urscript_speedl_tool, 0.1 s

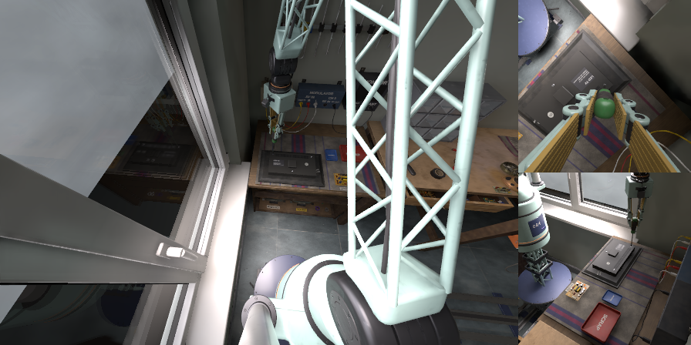R 83 636 659, 0 100 0, -52 0 85, 31. Camera 882, 0 84 54, 100 0 0

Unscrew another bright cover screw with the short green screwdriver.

speedl(in_tool([-0.002, 0.006, 0.001, -0.02, 0.00, 1.52]), a=5)
rq_move(254)
